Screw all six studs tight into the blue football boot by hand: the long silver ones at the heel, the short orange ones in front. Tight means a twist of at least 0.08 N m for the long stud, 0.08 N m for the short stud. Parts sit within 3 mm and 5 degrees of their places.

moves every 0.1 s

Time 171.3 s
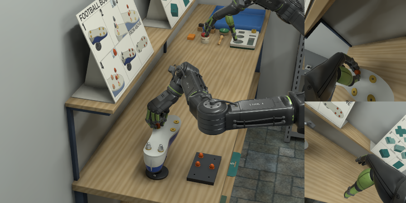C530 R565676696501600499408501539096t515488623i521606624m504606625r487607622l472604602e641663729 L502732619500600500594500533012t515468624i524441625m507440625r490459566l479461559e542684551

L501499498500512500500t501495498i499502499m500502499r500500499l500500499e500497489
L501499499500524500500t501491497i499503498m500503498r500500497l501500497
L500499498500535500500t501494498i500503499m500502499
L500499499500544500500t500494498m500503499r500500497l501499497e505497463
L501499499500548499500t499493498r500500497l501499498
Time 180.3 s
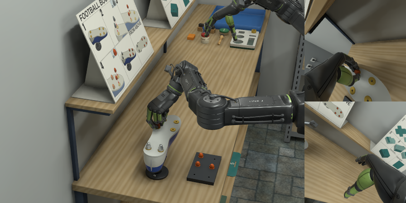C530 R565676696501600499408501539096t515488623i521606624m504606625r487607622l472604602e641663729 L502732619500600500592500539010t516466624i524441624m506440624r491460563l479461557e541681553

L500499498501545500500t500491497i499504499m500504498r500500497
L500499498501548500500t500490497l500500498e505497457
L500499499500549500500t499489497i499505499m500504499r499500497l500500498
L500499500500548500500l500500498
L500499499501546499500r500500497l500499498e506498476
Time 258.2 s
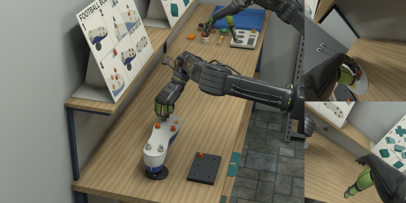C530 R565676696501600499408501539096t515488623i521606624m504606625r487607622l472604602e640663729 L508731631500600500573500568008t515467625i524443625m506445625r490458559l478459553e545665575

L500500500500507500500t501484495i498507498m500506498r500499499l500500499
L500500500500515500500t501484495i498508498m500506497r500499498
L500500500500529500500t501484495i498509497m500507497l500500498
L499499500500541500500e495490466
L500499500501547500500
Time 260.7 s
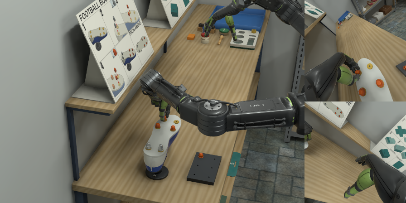C530 R565676696501600499408501539096t515488623i521606624m504606625r487607622l472604602e640664729 L508731632501600500475500403009t513467625i524442626m506444626r490457556l478459551e542683549

L502501497499464501500t500504500i500495500m500496500e502489473
L502500497500459501500t501505500i500494500m500492500r500501502l500500501
L501499498501461501500t502504500m500492499r500501504l500501503
Re500501500 L501500499501463501500t501500500i500498500r500503505l501503504e501481492
L500498501501464501500m500498500r500501506l501502505e501476499
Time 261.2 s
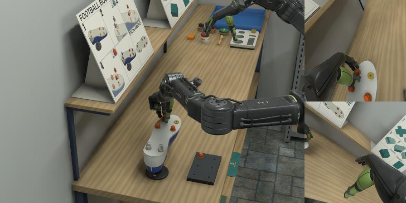C530 R565676696500600499408501539096t515488623i521606624m504606625r487607622l472604602e641663729 L508732631500600500545500411021t515472625i524436626m506434625r490460560l478461554e543675538

L501498500500465500500m500501500l501500503
L501498500500465500500r500500504l501500503
L501499500500462501500m500502500
L501499500500455501500r500500502l500500502e497494527
L501499500501450500500
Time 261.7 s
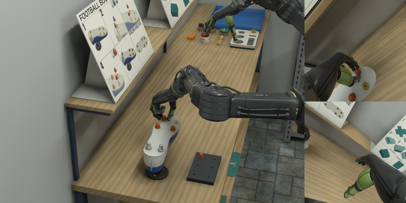C530 R565676696501600499408501539096t515488623i521606624m504606625r487607622l472604602e641663729 L508732631500600500594500466019t515470625i524436626m506436625r490460565l479461558e542669545

L500498501501448500500r500500501l500500501e499496544
L501500500500446500500l500500501
L502499499499446500500
L502500499499454499500
L502500499499475499500
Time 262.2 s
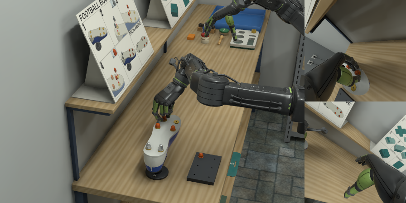C530 R565676696501600499408501539096t515488623i521606624m504606625r487607622l472604602e641663729 L508732632500600500585500553019t515470625i524436626m506436625r490460566l478461559e543670568

L502500498
L501499497500499500500
hold
L501499499
L501499500500501500500t500494500i499506500m500505500
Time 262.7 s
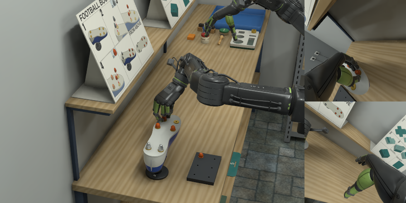C530 R565676696500600499408501539096t515488623i521606624m504606625r487607622l472604602e641663729 L508732631500600500584500555019t515470625i524436626m506436625r490460566l478461559e543671570

hold
L500499499500502500500t500497500i500503500m500503500
L500499499500503500500t501495498i500503499m500502499r500500499
L501499499500508500500t501489496i499504498m500504498r500500497l501500498e499496495
L501499498500520500500t501488496i499505498
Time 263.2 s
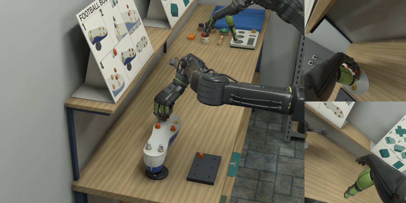C530 R565676696500600499408501539096t515488623i521606624m504606625r487607622l472604602e641663729 L508732632500600499589500545009t515465624i524441625m506440625r490460564l479461559e543670569

L500499498501531500500t501487496i499506498m500506497r500500497l501499497
L500498498501540500500r500500497l501500497e497494462
L500498498500546500500t501486495i499506498r500500497
L500498499500548500500i499505498r500500497l500500498
L500498499500548500500r500500497l500500498
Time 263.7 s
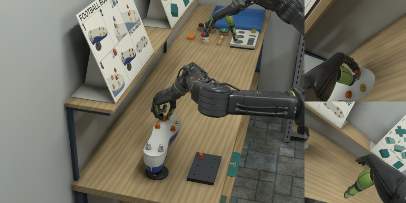C530 R565676696500600499408501539096t515488623i521606624m504606625r487607622l472604602e641663729 L508732632500600499594499467008t516465624i524442625m506441625r490460560l479461555e542668550

L500498499501548500500e503501467
L500498499501545500500t500487496r500499497l500499498e503498477
L500498499501540500500
L500498499500536500500
L500498500500535500500r499499499l500499499
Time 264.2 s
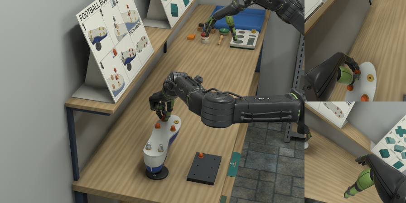C530 R565676696501600499408501539096t515488623i521606624m504606625r487607622l472604602e641663729 L508732631500600499544499410008t516465624i524442625m506441625r490459557l479459552e543670538

L500498500501535499500
Re499501500 L500498500501534499500e498531509
L500498500500537500500t499487496r500498499l500499499e498536519
L500499499500542499500
L501499500501535499500
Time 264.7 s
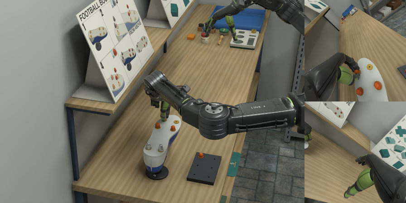C530 R565676696501600499408501539096t515488623i521606624m504606625r487607622l472604602e641663729 L508732631500600500475500403008t516465624i524442625m506441625r490457556l478458551e542683546

L502498500501518499500
L502498500
hold
hold
L501499500500497500500t500493498i499503499m500503499
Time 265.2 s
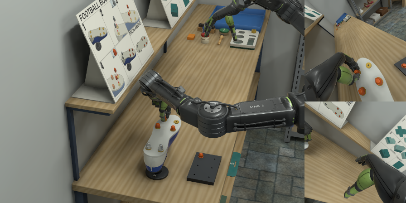C530 R565676696501600499408501539096t515488623i521606624m504606625r487607622l472604602e641663729 L508732631500600500467501406008t515465624i524442625m506441625r490457556l478458551e542684550

L501499500500493500500t501500500i500499500m500501500
L501499500499478501500t500502500i500498500m500498500
L501499499499463501500t500503500i500496500m500496500e502489472
L501499499501459500500
L501499499501461500500m500498500
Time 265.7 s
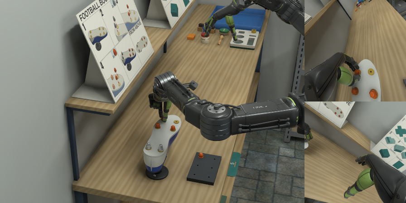C530 R565676696501600499408501539096t515488623i521606624m504606625r487607622l472604602e641663729 L508732631500600500520500402016t515468624i524438625m506437625r490457556l478458551e543681540

L501499499501462500500t500502500r500501501l500500501
L501499500501462500500i500499500r500502504l501502503
Re499501500 L501498500500462500500r500501503l501503504e499496506
L501498500500459500500r500502506l500501503
L501499500500455500500r500500504l500501502
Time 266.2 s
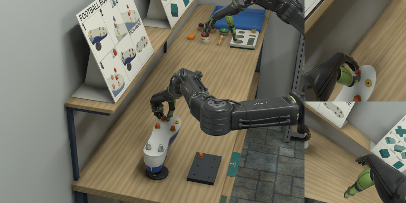C530 R565676696501600499408501539096t515488623i521606624m504606625r487607622l472604602e640663729 L508732631500600500581500442018t515470624i524437625m506437625r490459561l478460555e542677540

L501499500500453500500r500501503l500500502
L501499500500452500500r500500502e497499537
L500499500500452500500r500500502l500500502
L501499499499455501500r500500502
L502500499499470500500r500500502l500500502e501500530
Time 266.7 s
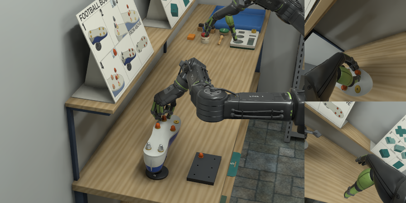C530 R565676696501600499408501539096t515488623i521606624m504606625r487607622l472604602e640663729 L508732632500600501598500522018t515470624i524437625m506437625r490459564l478460557e541677558

hold
Lr500500501
Ll501500501
Lt500495500i500503501m500504501
hold
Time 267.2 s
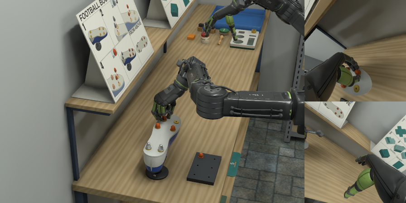C530 R565676696501600499408501539096t515488623i521606624m504606625r487607622l472604602e640663729 L508732632500600500597500526015t515468625i524438626m506438625r490459566l479460559e542676561

L501499499500501500500t500495500i500504500m500505500
L500499499500502500500t500497499i500501499m500501499
L500499498500505500500t501493498i499503499m500503498r500500498l500500499
L501499498500515500500t501487495i499504498m500505497r500500497l500500497
L500499498500527500500t501489496m500504498
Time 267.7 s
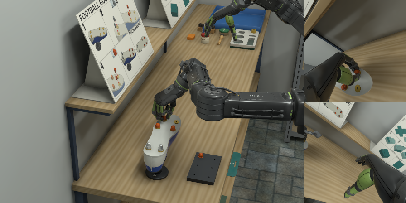C530 R565676696501600499408501539096t515488623i521606624m504606625r487607622l472604602e640663729 L508732632500600500600500509009t516465624i523441625m506441625r490459564l479460557e541676558

L500499498500538500500t500490497i500505498m500505498r500500497
L500498498500545500500t500489497r500500497l501499498e501499463
L500498498501548500500t500487496i499505499m500506498l501499498
L500499499501548500500r500500497l501499498
Re499502500 L500499499501544500500l500500498e503497480
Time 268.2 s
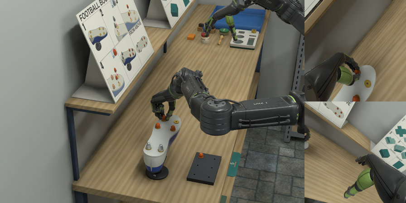C530 R565676696501600499408501539096t515488623i521606624m504606625r487607622l472604602e641663729 L508732631500600499573500432008t516465624i523442625m507441625r490459560l479459554e542677540

L500499499500540500500i499505498r500499497l500500498
L500499499500538500500
L500499499501537499500l500499498
L500498499501537499500r499499498
L500498500500539500500e498523520
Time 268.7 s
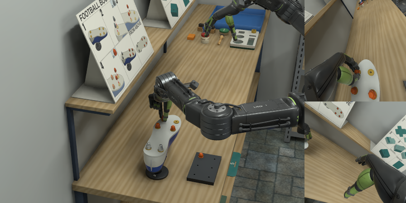C530 R565676696501600499408501539096t515488623i521606624m504606625r487607622l472604602e640663729 L508732631500600500510500401009t516465624i524441625m507441625r490458557l479459551e543680539

L500499500500543500500
L501499499500539499500
L501499500500522499500
Lt498489497i499505499m499505498r500499499
L502498499t498488496
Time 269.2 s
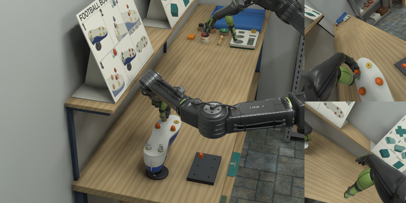C530 R565676696501600499408501539096t515488623i521606624m504606625r487607622l472604602e640663729 L508732631500600500467500406009t516465624i523442625m506441625r490458556l478458551e542685550

Lt498489496
L501499500500500500500t499491497i500503499m500504498
hold
hold
L501499499500498500500t499495498i499501499m500502499
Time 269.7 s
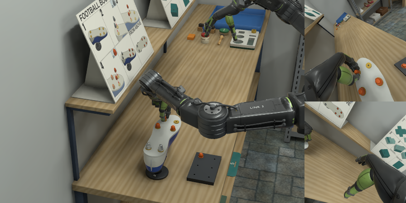C530 R565676696501600499408501539096t515488623i521606624m504606625r487607622l472604602e640663729 L508732631500600500467500405009t515465624i524442625m506441625r490457556l478458551e542685550

L501499499500493500500t500499500i499500500m500501500
L501499499500478501500t500502500i500498500m500498500
L500499499500463501500t500503500i500496500m500496500
L501499499500459500500
L501499499501460500500i500498500m500498500
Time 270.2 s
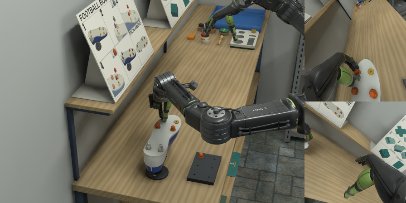C530 R565676696501600499408501539096t515488623i521606624m504606625r487607622l472604602e640663729 L508732631500600499521499402016t515469624i523438625m506437625r490457556l478458551e543684540

L501499499501460500500
L501499500500460500500t500501500i500499500r500500503l500500503
L501498500500460500500r500501504l500501503
L501498500500457500500r500503504
L501499500500454501500r500502505l501502505
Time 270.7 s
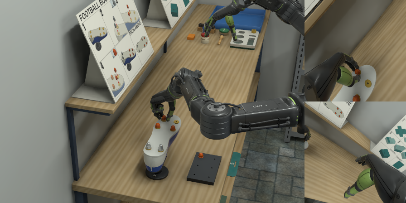C530 R565676696501600499408501539096t515488623i521606624m504606625r487607622l472604602e640663729 L508732631501600500583499445017t515469624i523437625m506437625r490459560l478459554e542680540

L501499500500453501500r500500504l500501503
L501499500500452500500r500500504l500500503
L500500500500452500500l500500502
L501500500500457500500r500500502l501501502e501500542
L502499499499474500500r500500502l501501502
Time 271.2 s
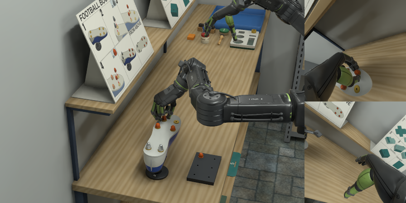C530 R565677696501600499408501539096t515488623i521606624m504606625r487607622l472604602e640664729 L508732632500600501597500524018t515470624i523437625m506437625r490460565l479461559e541681559

hold
hold
hold
Lt500496500i500503500m500504500
L500500500500502500500
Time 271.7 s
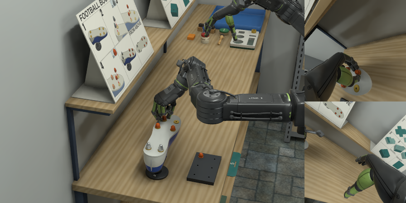C530 R565676696501600499408501539096t515488623i521606624m504606625r487607622l472604602e640664729 L508732632500600500596500526015t515468624i523438625m506438625r490460566l479461560e542680561

L500500499500503500500t500496500m500505500
L501499498500505500500t500501500i500503501
L501499498500516500500t501497499i500499500m500501499
L500499499500528499500t501491497i500502499m500503498r500500498l500499498
L500499498500539499500t501490497r500500497l501500497
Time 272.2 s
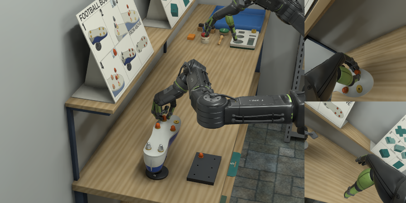C530 R565676696501600499408501539096t515488623i521606624m504606625r487607622l472604602e640664729 L508732632501600499600499494010t516466624i523441625m506441624r490460565l479461559e541680555

L501499498501547500500t500490497m500503499
L500499498501549500500t499489497i499503499m500504499r500500497l501500497e503499464
L500499499501549500500t499489497i499504499r500500497
L500499499501545500500t499488497m500505498l500500498e503495480
L500499499501541500500t499488496i499505499m500506498r500500497l500500498
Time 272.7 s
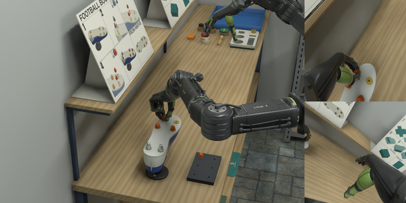C530 R565676696501600499408501539096t515488623i521606624m504606625r487607622l472604602e640664729 L508732631500600500559500419009t517465624i523440625m506441625r490460561l479461555e543679538

L500499499500539500500t498488496l500500498
L500499499500538499500i499505498r500499497l500499498
L500499500500538499500
L500499500500541500500
L500499499500544500500m500505498r500499498l500499499
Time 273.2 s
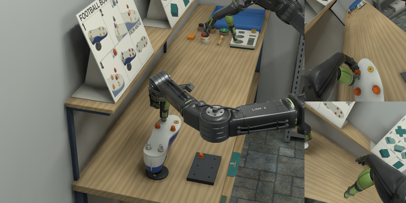C530 R565676696501600499408501539096t515488623i521606624m504606625r487607622l472604602e640664729 L508732631500600500488499401009t517465624i523441625m506442625r490459558l479460553e542684543

L501499500501533499500
L502499500501515499500
L502499500500504500500t497488496r499499499l500499499
hold
hold
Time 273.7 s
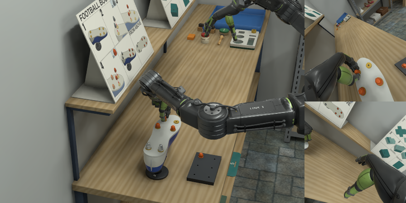C530 R565676696501600499408501539096t515488623i521606624m504606625r487607622l472604602e640663729 L508732631500600501467501406009t516466624i523441624m506442625r490458556l478458551e542686550

L501499499499499500500t499494498i500502499m500502499
L501499499499496500500t501500500i500499500m500500499r501501500l500501501
L501500499500485500500t501503500i500497500m500498500
L501500499500469500500m500497500
L501499499500460500500
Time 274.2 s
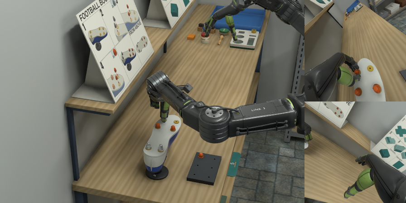C530 R565676696501600499408501539096t515488623i521606624m504606625r487607622l472604602e640663729 L508732631500600499499499400014t516468624i523438624m506439625r491459556l478459552e542685544

L501498499501459501500i500501500m500499500
L501498500501461501500
L502499500500461500500
L501499500500460500500
L500499499501460500500
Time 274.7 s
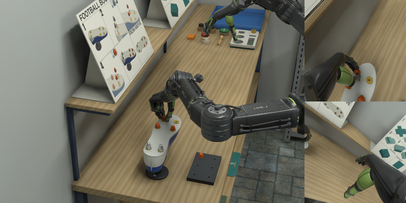C530 R565676696501600499408501539096t515488623i521606624m504606625r487607622l472604602e640663729 L508732631500600500567500426014t516468624i523439624m506439625r491459556l478459552e543680538

L501498500501456500500
L501499500500450500500
L500499500500447500500
L500499500500446500500
L501499499499445500500e502502550
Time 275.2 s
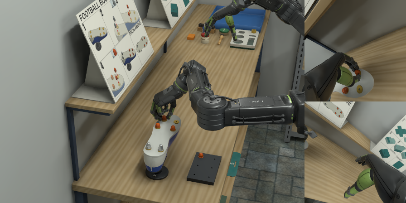C530 R565676696501600499408501539096t515488623i521606624m504606625r487607622l472604602e640663729 L508732631500600501599500512015t516469624i523440624m506439625r491459556l478459552e541681554

L502499499499445500500
L502499499499460500500
L502500499499482500500
Lt499500500i500499500m500498500r499500503l501500502
Lt499501500i500498501m500498501r500501503l501502503
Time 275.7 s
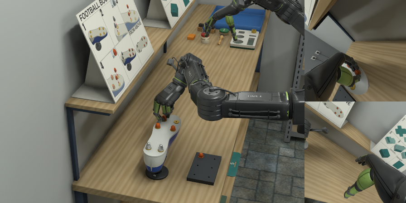C530 R565676696501600499408501539096t515488623i521606624m504606625r487607622l472604602e640663729 L508732632499600500583501556015t516469624i523439624m506438625r490459557l478459553e543683570

L501500498500500499500t499499500m500500501r500501507l501501505
Lt499496500i500502501m500504501r500501508l501501506
L501499500500501500500i500504500m500505500
L500499499500502500500t499500500i500501500m500501500
L500499498500503500500t501496499i500502499m500502499r500499500
